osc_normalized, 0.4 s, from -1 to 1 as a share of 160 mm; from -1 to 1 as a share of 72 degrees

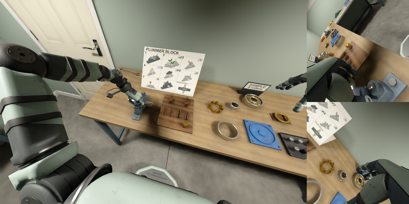R 448 -356 344, 0 0 -100, 100 0 0, 81, tips 13 -10 103, 18 89 104, 3 90 105, -11 90 102. L 456 205 105, -1 0 -100, 8 100 0, 16, tips 14 -20 91, 14 -59 91, 6 -37 62, -8 -34 55. Base. Head 14 52. Camera 127 18 597, 60 15 -79, 25 -97 0

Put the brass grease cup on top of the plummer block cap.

[0.000, 0.000, 0.000, 0.000, 0.000, 0.000, -1.00, 0.000, 0.000, 0.000, 0.000, 0.000, 0.000, 0.000, 0.000, 0.000, 0.000, 0.000, 0.000, -0.002, -0.044, 0.009, -0.002, 0.000, 0.037, 0.56, -0.006, 0.016, 0.000, 0.003, -0.013, 0.002, 0.000, 0.000, 0.000, 0.000, 0.000, 0.000, 0.000, 0.000, 0.000, 0.000, 0.000]
